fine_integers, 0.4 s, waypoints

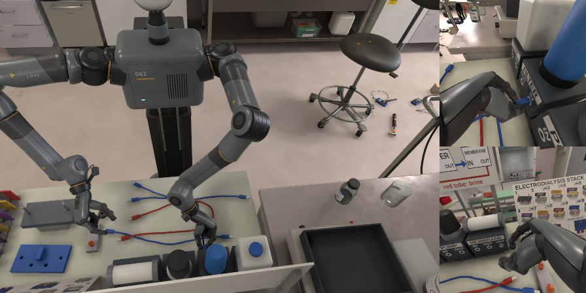R 481 -228 1002, 29 62 -73, 90 -43 -1, 19, tips 26 20 124, 26 72 125, 6 40 65, -13 38 59. L 552 95 899, 59 -17 -79, 5 -97 25, 0, tips 27 -33 124, 24 -56 122, 6 -40 65, -13 -38 59. Base. Camera 918 37 1937, -61 14 -78, 15 99 6
48096,-22805,100249,-22019,-13932,-8588,1918,2588,2038,12411,2580,7187,12467,560,4025,6463,-1304,3768,5897,55248,9517,89870,27680,1862,8980,0,2709,-3277,12426,2438,-5594,12154,560,-4000,6489,-1302,-3757,5913,0,0,0

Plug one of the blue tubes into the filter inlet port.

48368,-22770,100127,-22028,-13921,-8553,1908,2600,2048,12405,2610,7147,12508,560,4026,6453,-1271,3774,5886,56393,9576,89978,27660,1930,9084,0,2206,-5502,11912,2336,-4206,11545,560,-4002,6479,-1270,-3762,5978,-1,0,15
